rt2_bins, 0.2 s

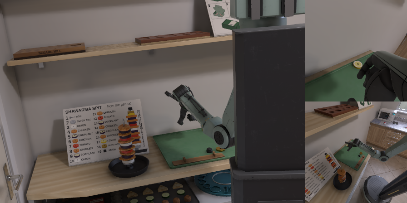R 641 286 1005, 25 26 -93, 75 -66 1, 33, tips 20 20 137, 20 93 138, 8 52 88, -13 48 79. Base. Camera -1034 226 1617, 95 13 -28, 11 -99 -9

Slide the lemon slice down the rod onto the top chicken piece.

0 155 106 117 128 128 107 193 128 131 127 128 125 127 128 128 125 128 128 125 128 128 128
